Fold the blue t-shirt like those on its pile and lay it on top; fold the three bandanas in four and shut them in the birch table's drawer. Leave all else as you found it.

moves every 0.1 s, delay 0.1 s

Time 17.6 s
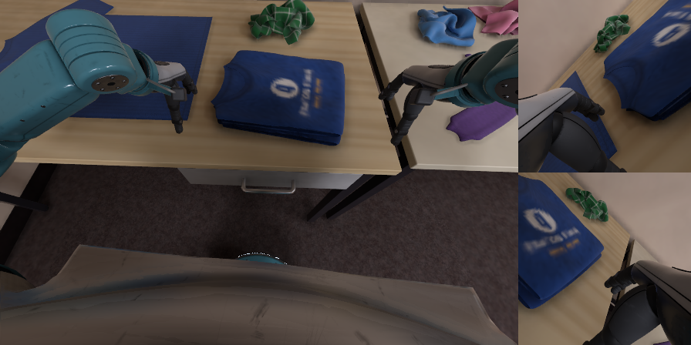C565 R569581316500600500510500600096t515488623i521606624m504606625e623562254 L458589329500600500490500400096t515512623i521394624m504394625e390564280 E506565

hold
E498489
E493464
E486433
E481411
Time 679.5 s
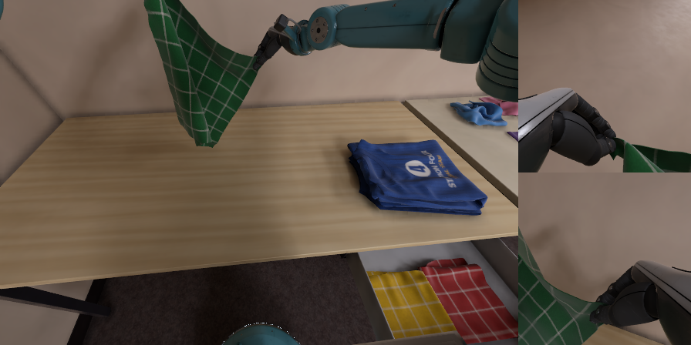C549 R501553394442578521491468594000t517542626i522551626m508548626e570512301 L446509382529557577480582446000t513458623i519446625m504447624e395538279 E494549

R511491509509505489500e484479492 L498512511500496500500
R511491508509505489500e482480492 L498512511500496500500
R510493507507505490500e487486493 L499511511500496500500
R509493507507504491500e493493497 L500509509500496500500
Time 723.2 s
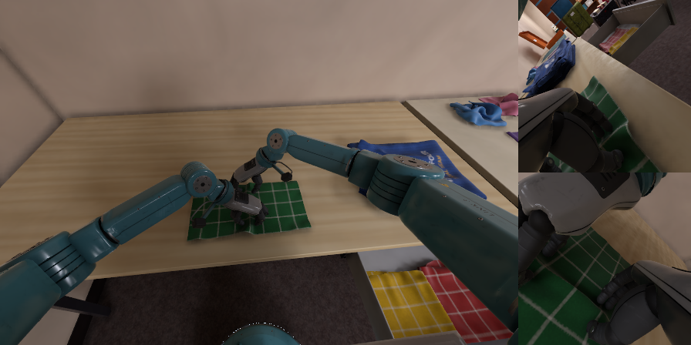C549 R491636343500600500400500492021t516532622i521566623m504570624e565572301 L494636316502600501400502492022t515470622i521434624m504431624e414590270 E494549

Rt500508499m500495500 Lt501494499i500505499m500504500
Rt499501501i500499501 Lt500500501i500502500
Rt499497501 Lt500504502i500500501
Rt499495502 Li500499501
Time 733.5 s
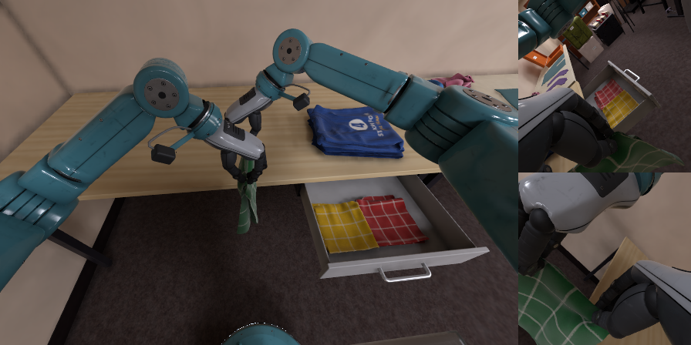C549 R492583342500600500401500490000t516541623i519556625m505555624e572545306 L494583313500600500400500490000t514460622i519445625m504445624e413567284 E494549

B500471500
B499462500
B499454501
B500448501
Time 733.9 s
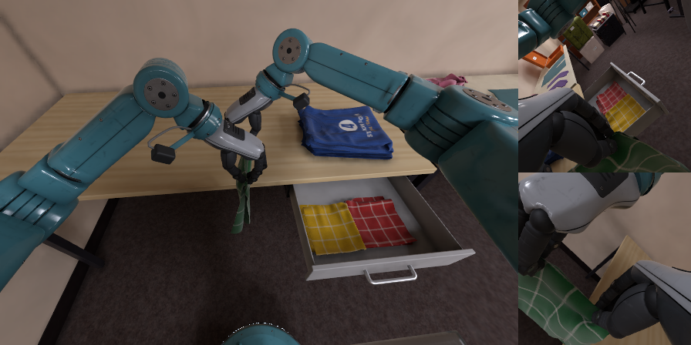C549 R492583342500600500401500490000t516541623i519556625m505555624e570545306 L494583313500600500400500490000t514460622i519445625m504445624e411567284 E494549

B500442500
B500438500
B500434500
B500432500
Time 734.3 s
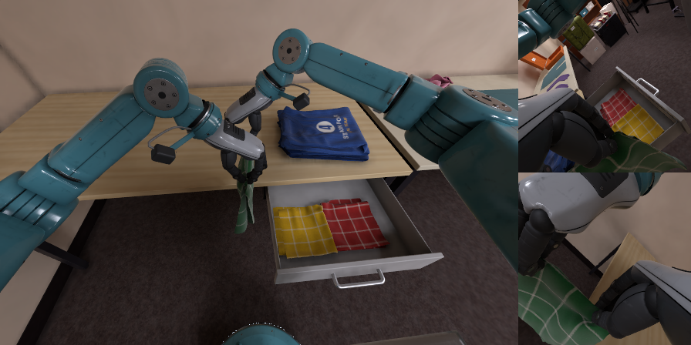C549 R492583342500600500401500490000t516541623i519556625m505555624e573545306 L494583313500600500400500490000t514460622i519445625m504445624e413567285 E494549

B500431500
B500432500
B500434500
B500437501
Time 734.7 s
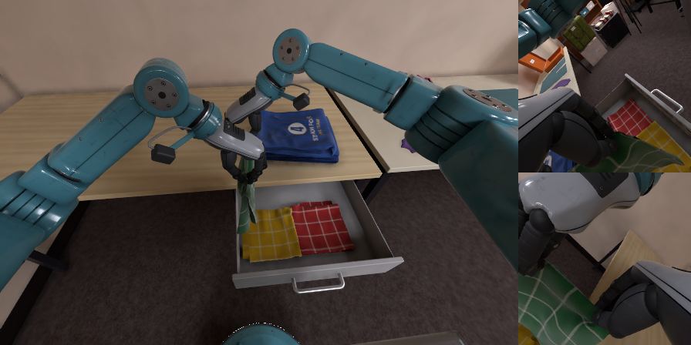C549 R492583342500600500401500490000t516541623i519556625m505555624e572545306 L494583313500600500400500490000t514460622i519445625m504445624e413567285 E494549

B500441501
B500446500
B500452500
B500460500
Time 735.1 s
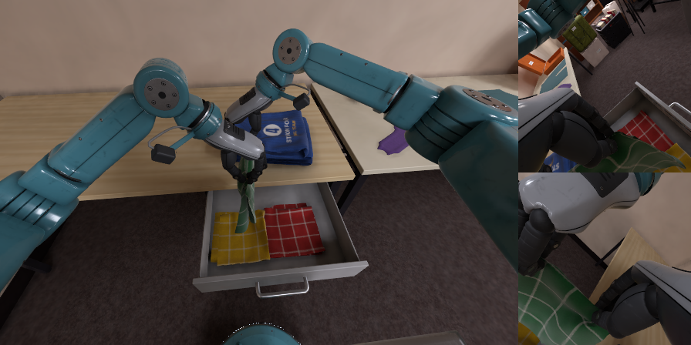C549 R492583342500600500401500490000t516541623i519556625m505555624e572545306 L494583313500600500400500490000t514460622i519445625m504445624e413567285 E494549

B500468500
B500477500
B500486500
hold
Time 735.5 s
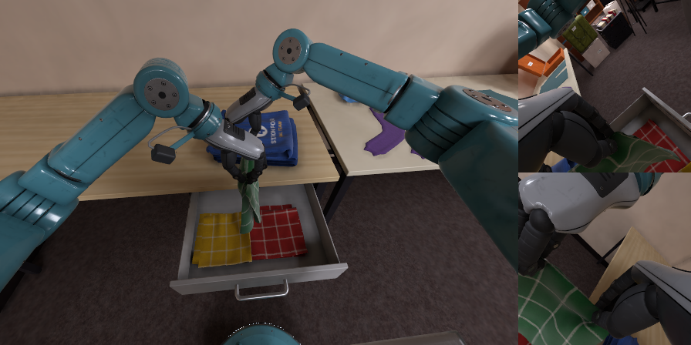C549 R492583342500600500401500490000t516541623i519556625m505555624e572545306 L494583313500600500400500490000t514460622i519445625m504445624e413567285 E494549

hold
B500500500
R500500500 L500500500
hold
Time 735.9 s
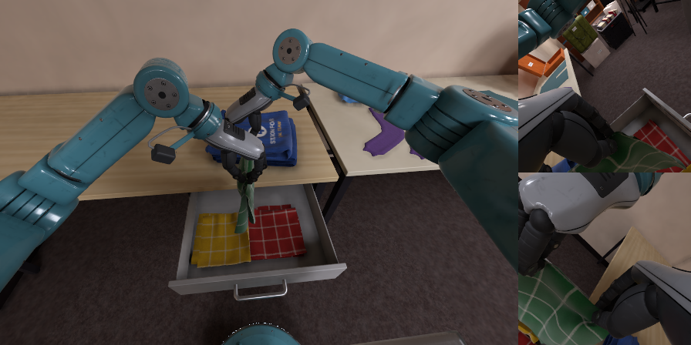C549 R492583342500600500401500490000t516541623i519556625m505555624e572545306 L494583313500600500400500490000t514460622i519445625m504445624e413567285 E494549

hold
hold
hold
hold
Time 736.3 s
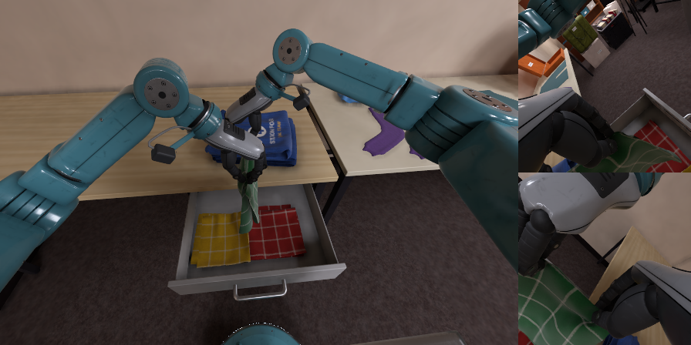C549 R492583342500600500401500490000t516541623i519556625m505555624e572545306 L494583313500600500400500490000t514460622i519445625m504445624e413567285 E494549

hold
hold
hold
hold
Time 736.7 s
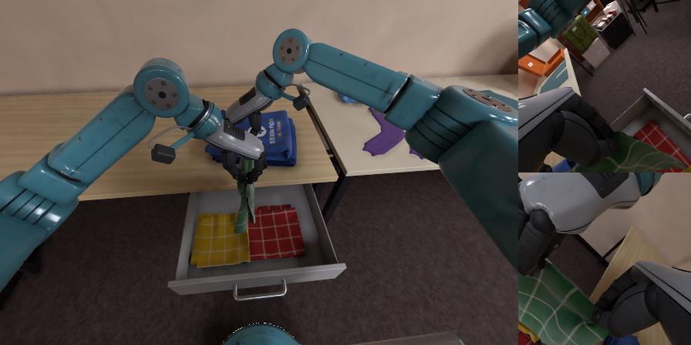C549 R492583342500600500401500490000t516541623i519556625m505555624e572545306 L494583313500600500400500490000t514460622i519445625m504445624e413567285 E494549

hold
hold
hold
hold
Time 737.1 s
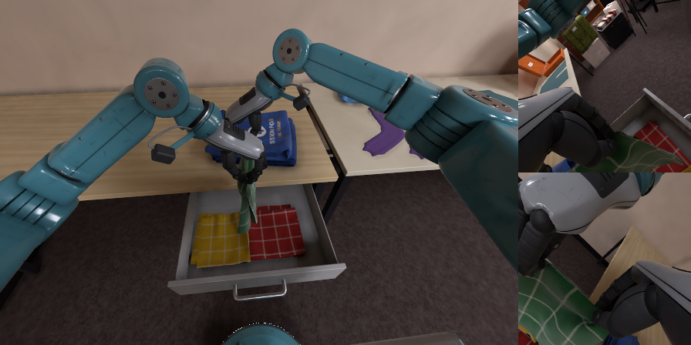C549 R492583342500600500401500490000t516541623i519556625m505555624e572545306 L494583313500600500400500490000t514460622i519445625m504445624e413567285 E494549

hold
hold
hold
hold
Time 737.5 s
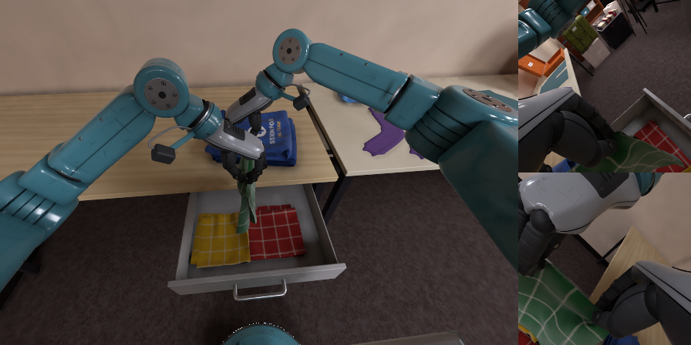C549 R492583342500600500401500490000t516541623i519556625m505555624e572545306 L494583313500600500400500490000t514460622i519445625m504445624e413567285 E494549

hold
hold
hold
hold
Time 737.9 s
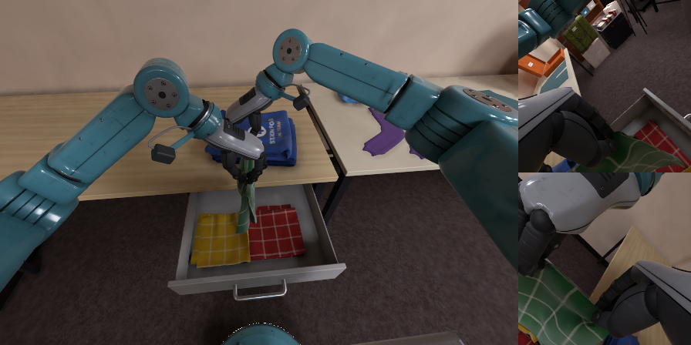C549 R492583342500600500401500490000t516541623i519556625m505555624e572545306 L494583313500600500400500490000t514460622i519445625m504445624e413567285 E494549

hold
hold
hold
hold
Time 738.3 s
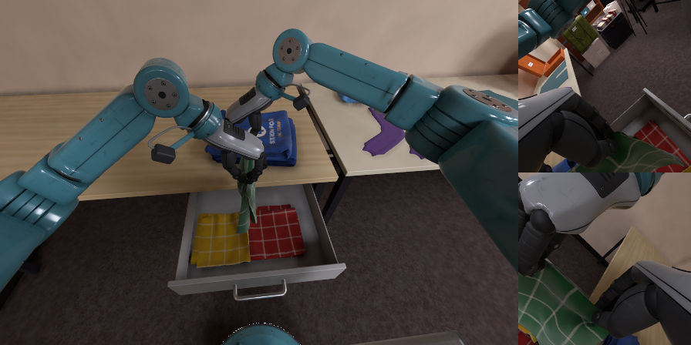C549 R492583342500600500401500490000t516541623i519556625m505555624e572545306 L494583313500600500400500490000t514460622i519445625m504445624e413567285 E494549

hold
R496503499 L496503498
R491506497 L492506496
R486510494 L487509494
R483512493 L483511493
R481513493 L481514492
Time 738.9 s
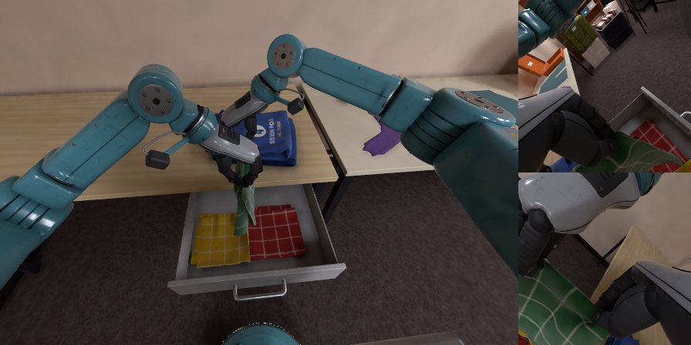C549 R488586340500600500401500490000t516541623i519556625m505555624e569547307 L490586312500600500400500490000t514460622i519445625m504445624e408569281 E494549

R480513492 L481514492
R480514492 L482514492
R481514493500501500500 L482513492
R481514493 L482514492
